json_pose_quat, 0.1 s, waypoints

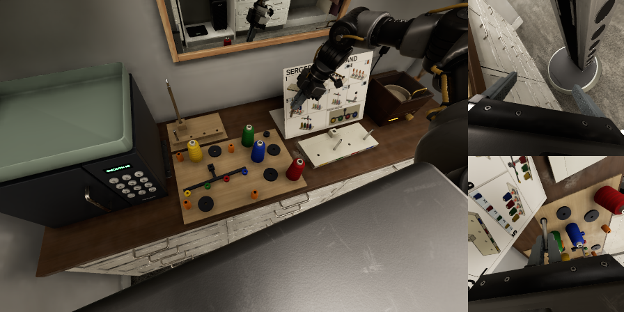R 557 -456 1097, 8 33 -94, -97 22 0, 9. L 123 202 909, -9 -66 -75, -57 65 -51, 110. Base. Head -22 57. Camera 115 -26 1621, 50 -20 -84, -37 -93 0
{"right": {"position": [0.557, -0.456, 1.097], "rotation": [0.138, -0.614, 0.770, 0.107], "gripper": 0.009}, "left": {"position": [0.123, 0.202, 0.909], "rotation": [0.145, 0.266, -0.895, 0.326], "gripper": 0.110}, "base": [0.000, 0.000, 0.000], "head": [-0.383, 0.997]}

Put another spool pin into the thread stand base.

{"right": {"position": [0.521, -0.524, 1.080], "rotation": [0.138, -0.610, 0.773, 0.107], "gripper": 0.000}, "left": {"position": [0.123, 0.202, 0.911], "rotation": [0.146, 0.267, -0.896, 0.324]}, "head": [-0.365, 0.995]}
